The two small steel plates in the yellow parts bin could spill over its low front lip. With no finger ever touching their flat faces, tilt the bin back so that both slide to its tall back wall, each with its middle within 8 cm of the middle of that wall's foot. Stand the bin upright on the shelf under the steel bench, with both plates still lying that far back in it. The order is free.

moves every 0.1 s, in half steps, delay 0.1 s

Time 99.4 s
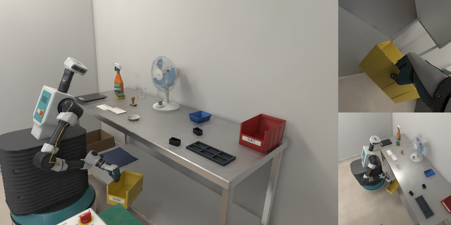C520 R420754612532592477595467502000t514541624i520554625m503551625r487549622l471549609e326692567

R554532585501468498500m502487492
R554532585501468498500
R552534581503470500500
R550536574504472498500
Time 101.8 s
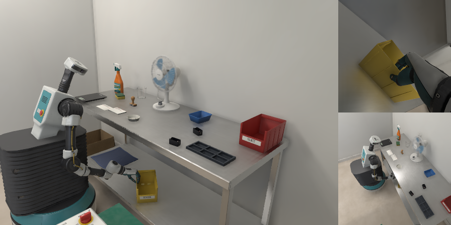C520 R446781649538592497586466538004t514537624i520558625m506554626r488552622l472552609e350714595

R498476499t500472500i501527500m500530500r500530500l500527501
R500460500t500479500i501518500m499520499l499520500
R500444500500502503500t500491500m499509499l501513499
R500432497498504506500l501507499
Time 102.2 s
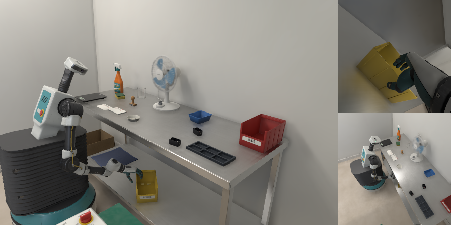C520 R446776649538592497586466538058t514510624i521584625m505583626r487583622l471581610e349713594

R500416493499508512500m499501500
R499406484499510519500
R498402476497510525500
R494406471497510528500
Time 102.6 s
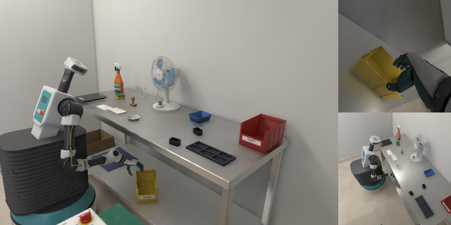C520 R446759647528596495591475533060t515509624i521584625m504585625r487585622l472587609e348712591

R495416469499508529500
R494428471498506526500
R496444475499506519500
R497456480499504514500
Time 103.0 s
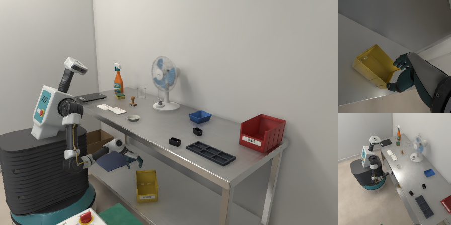C520 R444744641509599493595493529060t515509624i521584625m504584625r487585622l472587609e360706579

R497474488498502509500
R498488496
hold
hold
hold
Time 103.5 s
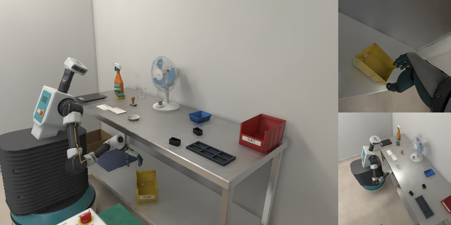C520 R444740639504600492596499528060t515509624i521584625m504585625r487585622l472587609e368700572

hold
R498496499
hold
R498496499
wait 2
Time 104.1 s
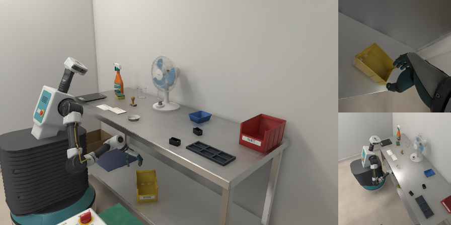C520 R444740639504600492596498528060t515509624i521584625m504585625r487585622l472587609e369700572

hold
hold
hold
hold
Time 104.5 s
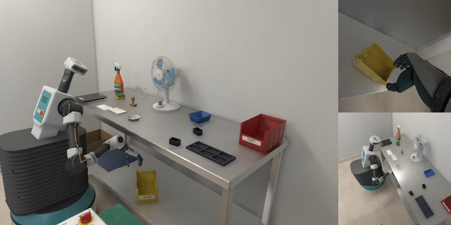C520 R444740638504600492596498528060t515509624i521584625m504584625r487585622l472587609e369700572

hold
hold
hold
hold
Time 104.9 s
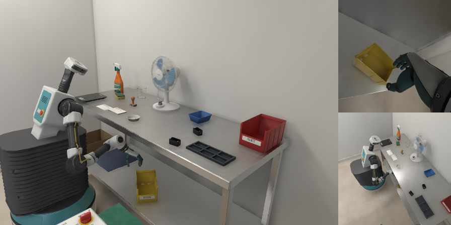C520 R444740638504600492596498528060t515509624i521584625m504585625r487585622l472587609e369700572

done
